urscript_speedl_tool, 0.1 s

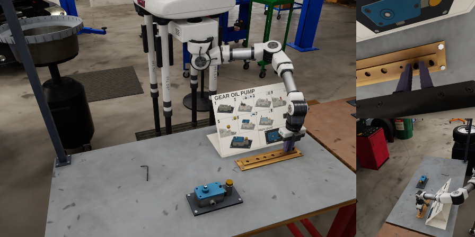R 491 836 978, 0 100 0, 96 0 29, 16. Base. Camera 872, -2 55 83, 100 3 0

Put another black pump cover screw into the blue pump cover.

speedl(in_tool([0.000, 0.000, 0.000, 0.00, 0.00, 0.00]), a=5)
rq_move(255)
set_base([0.000, 0.000, 0.00])
